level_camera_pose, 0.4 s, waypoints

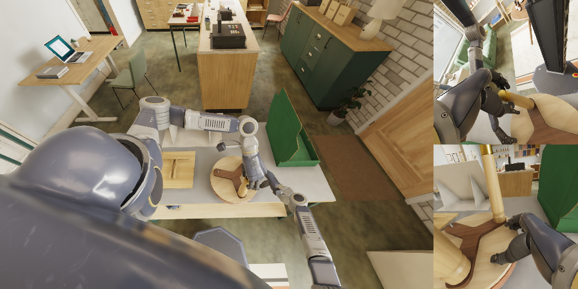R 199 751 303, -68 70 22, 16 -16 97, 81, tips 21 0 125, 21 95 126, 4 97 125, -9 100 121, -28 99 105. L 121 572 225, 0 100 0, -34 0 94, 33, tips 15 -23 124, 23 -70 125, 7 -71 125, -10 -41 63, -22 -40 56. Base. Head 32 54. Camera 828, -1 82 58, 100 1 0
R550688326432570522516484597081t500500500i500500500m500500500r500500500l500500500 L530643306500600500466500594033t500500500i500500500m500500500r500500500l500500500 B500500500 E500500

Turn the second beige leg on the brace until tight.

R549689325432570522516485598085t494497499i500502500m500501500r497499501 L530643307500600500410500543032t500499500m500500501r500500502l500500502
